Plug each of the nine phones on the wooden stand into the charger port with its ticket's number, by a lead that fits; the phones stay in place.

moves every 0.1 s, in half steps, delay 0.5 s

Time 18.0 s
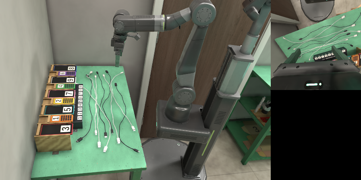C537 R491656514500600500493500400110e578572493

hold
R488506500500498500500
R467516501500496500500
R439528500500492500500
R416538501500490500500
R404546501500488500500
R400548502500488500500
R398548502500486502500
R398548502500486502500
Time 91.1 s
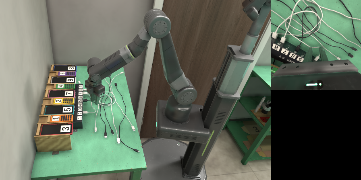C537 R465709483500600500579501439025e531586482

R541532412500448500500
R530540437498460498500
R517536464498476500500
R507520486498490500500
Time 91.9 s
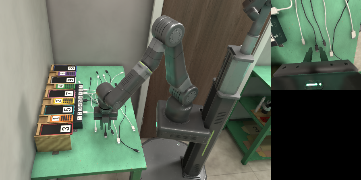C537 R483716443500600500599500511025e540586463

hold
R501510504500498500500
R501520504
R503526504500498500500
R502524502
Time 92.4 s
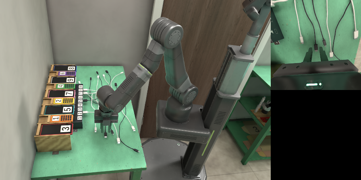C537 R483718442500600500599500513025e538587461

R502514502
hold
hold
R500498502500500500476
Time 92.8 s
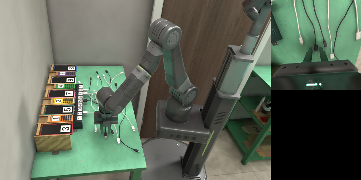C537 R483721442500600500599500514025e537588460

hold
hold
hold
hold
hold
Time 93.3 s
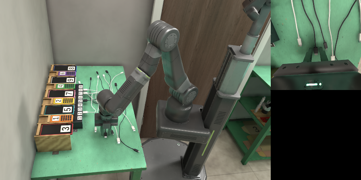C537 R484724442500600500599500514025e535590458

hold
hold
R502476500500504500500
R502450500500510500500
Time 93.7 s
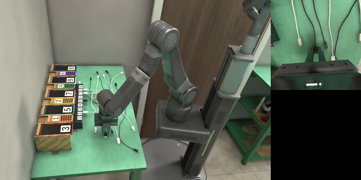C537 R483724442500600500599500515014e535590458

R502428502500530500500
R499422506500550500500
R493432518500560500500
R486450531500560500500
R475476550500560500500
R468496566500560500500
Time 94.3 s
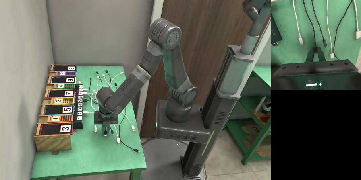C537 R483719442500600500599500511014e538587460

R464506575500560500500
R463508577500560500500
R463510579500560502500
R463510579502560502500
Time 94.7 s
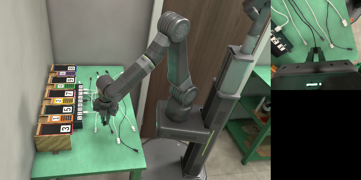C537 R482704445500600500595500470014e545582467

R463508577502562500500
R462510573500560500500
R463520561500548502500
R466532544500534502500
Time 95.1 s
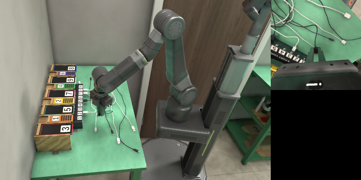C537 R474705461500600499572499430013e540583473

R468542521500518500500
R472546504500506500500
R475534497
R481516496
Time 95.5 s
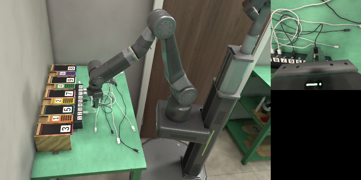C537 R465707477500600500533500406013e533585479

R489504498
hold
hold
R493498497
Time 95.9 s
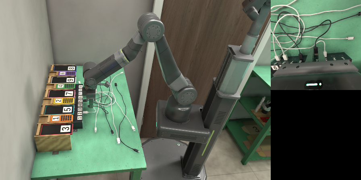C537 R458716483500600500517500401013e523591480

R483498495500500502500
R479500496
R477496497499500504500
R475498497499500506500
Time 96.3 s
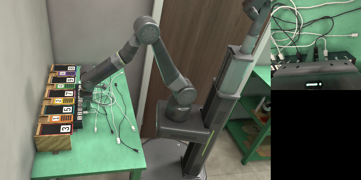C537 R455718482500600500517500401013e520594479

R473498495500500508500
R474498495
hold
hold
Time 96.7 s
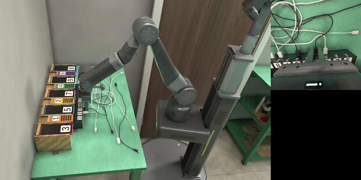C537 R452718482500600500517500401013e518595479

R487498498499500504500
R500498500500500502511
R502498500
R502498500498500502500
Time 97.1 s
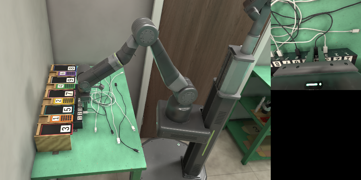C537 R451718482500600500517500401013e517596479

hold
hold
hold
hold
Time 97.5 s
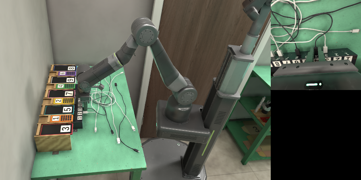C537 R451718482501600501517501401013e518596479

hold
hold
R509478502
R520458500500496500500
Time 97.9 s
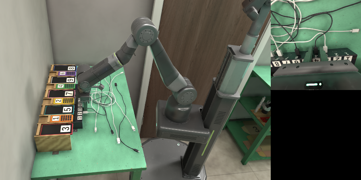C537 R451718481500600500517500401024e518595479

R535456483500480500500
R550468463500464500500
R557482448500452500500
R561492439500444500500
R563496436500440500500
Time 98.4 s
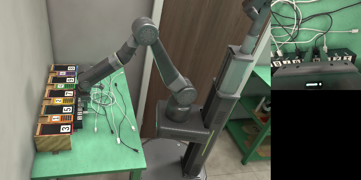C537 R452717482500600500517500401024e519594479

R565496436500440500500
R565498436500440498500
R563498436500440498500
R563496436500442500500
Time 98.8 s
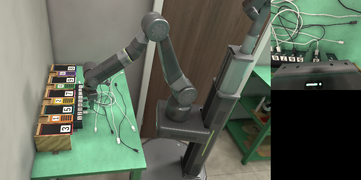C537 R461710475499600500540500408024e529588477

R565498436500442500500
R563500436500440500500
R561504437500440498500
R556518442498442498500
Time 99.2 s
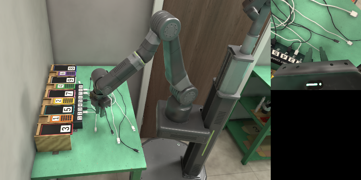C537 R475709460500600500577500436024e539584472

R551532449498444500500
R538538464500458500500
R524534479500474498500
R511518492498488498500
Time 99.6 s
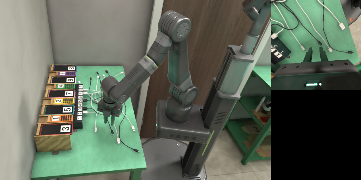C537 R489709446499600501597501476024e547582467

R504504499498496500500
hold
hold
R500512502500500500500
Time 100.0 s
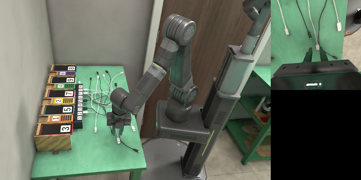C537 R499715435500600501599500516024e549583460

R500524502500498500500
R500528502500496500500
R501524504
R503514504500498500500
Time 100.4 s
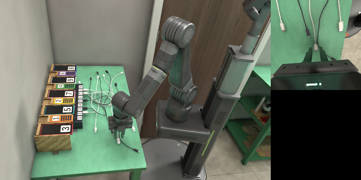C537 R501718434500600500598500522024e549584458

hold
hold
R500500502500500500476
hold
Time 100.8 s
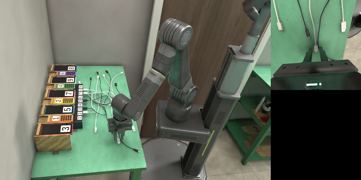C537 R500722434500600500597500523024e546586455

hold
hold
hold
hold
hold
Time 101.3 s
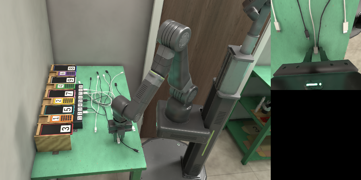C537 R501724434500600500597500524024e545586454

hold
hold
R500474500500504500500
R500444502500510500500
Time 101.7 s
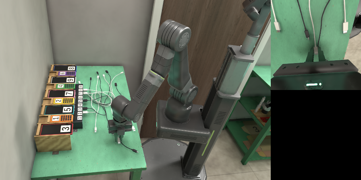C537 R501724434500600500597500524014e545586454

R499416506500528500500
R493406518500548500500
R475430548500558500500
R457466578500558500500
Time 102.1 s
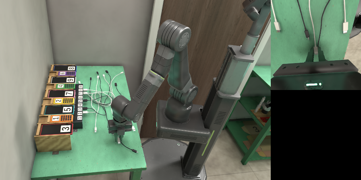C537 R501724434500600500597500524014e545586454

R444492595500558500500
R441502602500556500500
R440508606500554500500
R440508606502554502500
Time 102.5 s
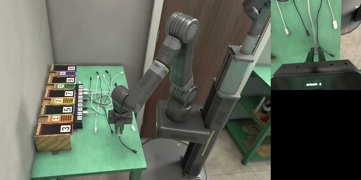C537 R500708435500600500600500503014e554580464

R442508606502554502500
R442508606502554502500
R442508606502556500500
R442508606502556500500
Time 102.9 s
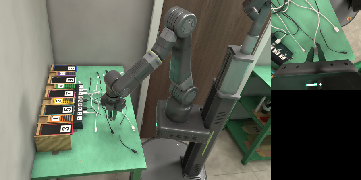C537 R489704454501600499592499460014e551579473

R442510604500554502500
R443510599500552502500
R448516584502544500500
R453528561502534500500
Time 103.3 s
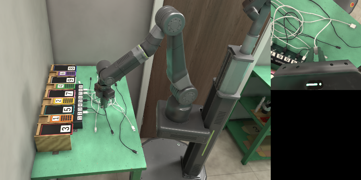C537 R476705477500600500568500427014e541581480

R461542530500518502500
R467548509500506502500
R473536497
R478518494
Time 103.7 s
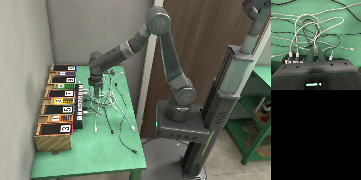C537 R463707499500600499533499405014e530586488

R487504497
R498500498
hold
hold
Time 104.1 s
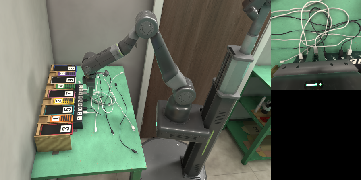C537 R453716508500600500517500401014e519593492

hold
R494500499
R487498498
R485498497500500502500
R485498497
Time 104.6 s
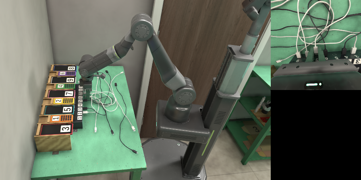C537 R450718507500600500517500401014e516596492

R483498497499500504500
R479498496
R477498497499500506500
R475498497
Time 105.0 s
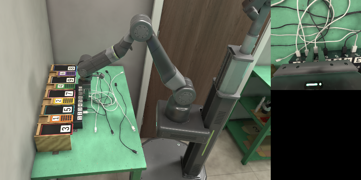C537 R448719507500600500517500401014e515597491

R474498495500498508500
hold
R475498497
hold
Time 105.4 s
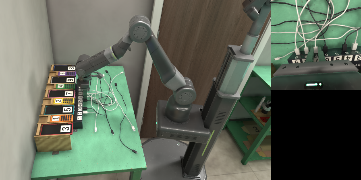C537 R446719506500600500517500401014e513598491

R477498497
R487498498499500506500
R498498500500500502511
R500498500
R500498500
hold
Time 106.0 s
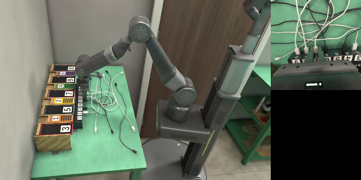C537 R446719506501600500517500401014e513598491

hold
hold
hold
hold
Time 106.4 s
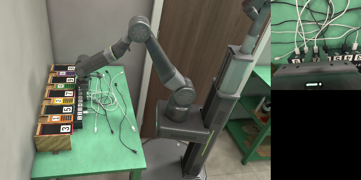C537 R446719506501600500517500401024e513598491

R512476500
R526454497500494500500
R551454479500476500500
R571470457500456500500
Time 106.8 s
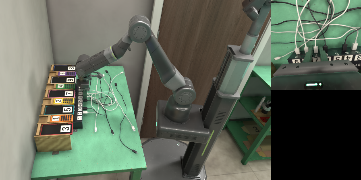C537 R446718506500600500517500401025e513598491

R584484442500442500500
R591494437500438500500
R593498436500436500500
R591498435500436500500
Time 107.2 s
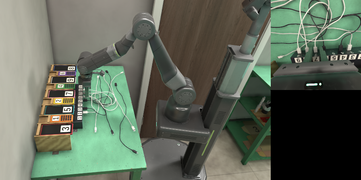C537 R450712506500600500521500402025e518594491

R591498435500436498500
R593496434500436498500
R593496436500436500500
R591498437500436500500
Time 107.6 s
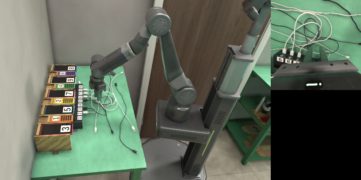C537 R469710493500600500560500420025e531586486

R591498435500436498500
R589500435500436498500
R584516440498438498500
R575532448498442498500
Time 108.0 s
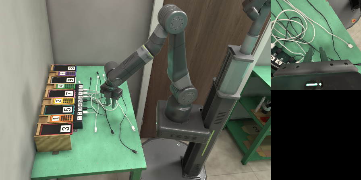C537 R488709479500600500591500458025e545580481

R553540461498454500500
R532538475500472500500
R514522489500488498500
R504506497
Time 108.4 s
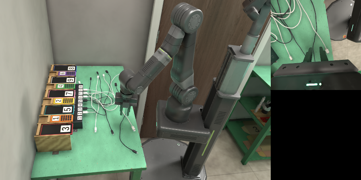C537 R508710465500600501600500506025e559576478

hold
hold
R500500502500500500500
hold
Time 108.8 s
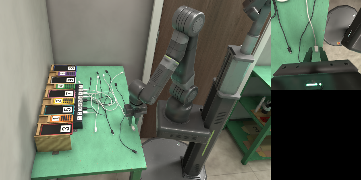C537 R518718457500600501594500535025e560577471

R502502500
R502512498500498500500
R503522495498496500500
R503526495
R502524500500500500500
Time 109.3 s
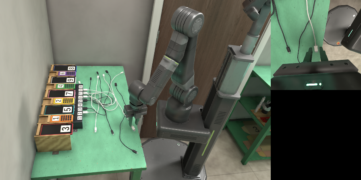C537 R518718457500600500594500535025e559577471

R500514502
hold
hold
R500498500500500500476
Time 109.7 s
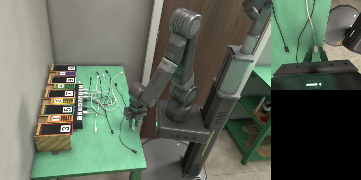C537 R519721456500600500593500537025e557578468

hold
hold
hold
hold
hold
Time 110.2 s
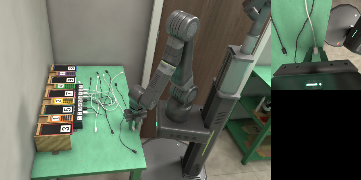C537 R519724456500600500593500537025e553580465

hold
hold
R499476496500504500500
R496452489500510500500
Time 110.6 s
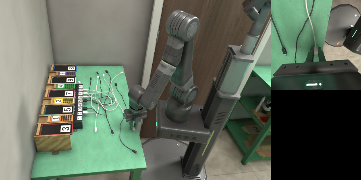C537 R519724456500600500593500537014e553580465

R485434464500530500500
R470428443500550500500
R459436451500560500500
R450450475500562500500
R438470515498562500500
R428490549498560500500
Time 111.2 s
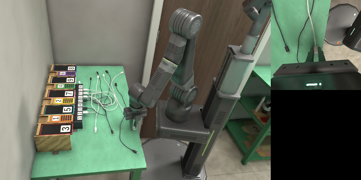C537 R518719455500600500594500533013e558578469

R423502571500560500500
R418508580502562500500
R417508584502562502500
R419508584502560502500
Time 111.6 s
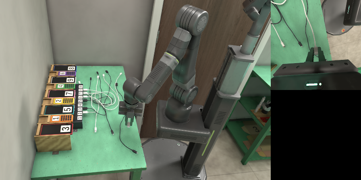C537 R510705446500600500600500492013e563576473

R419508584500560502500
R419510584500560502500
R419510584502560502500
R422510579502558500500
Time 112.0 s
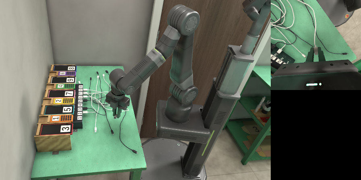C537 R493704459501600499585499448014e553578475

R431518563500548500500
R445530542500534502500
R459542519500516502500
R468546502500504502500
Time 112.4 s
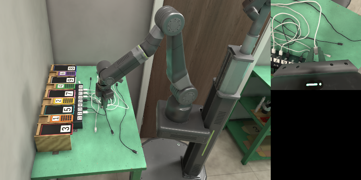C537 R475706477500600499553499415014e540582480

R475534497
R479518496
R489506496500500500500
R498500498
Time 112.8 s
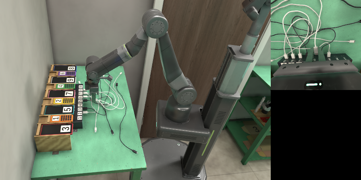C537 R460711490500600500519499402014e527588484

hold
hold
hold
R492498500
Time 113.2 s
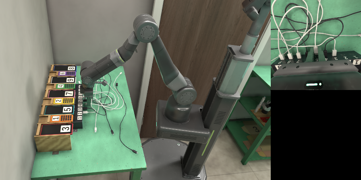C537 R454718491500600500517500402014e519594483

R483498497500500502500
R479500496
R479498496499500504500
R474498495499500506500
R474498495499500506500
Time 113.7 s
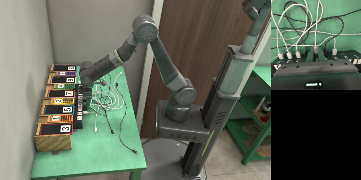C537 R453719490500600500517500402014e518594483

R473498495
hold
hold
R487498498499500506500
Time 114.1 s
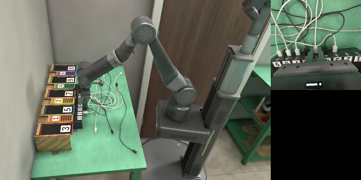C537 R450719490500600500517500401014e516596483

R500498500501500504511
R502498500500500502500
hold
hold
